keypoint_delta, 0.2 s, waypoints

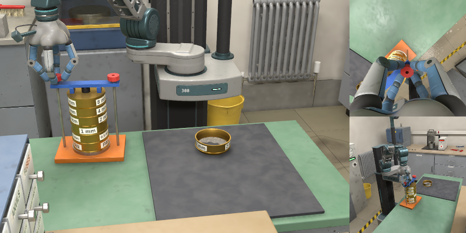R -337 458 1177, 0 100 0, -8 0 100, 27, tips 0 -23 156, 21 0 157, 0 23 157, -25 0 157. Base. Camera 707, 0 45 89, 100 0 0

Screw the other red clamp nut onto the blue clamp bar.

R500500501483500517517500483t500514494i479498489m500479489r522499488 B500500500
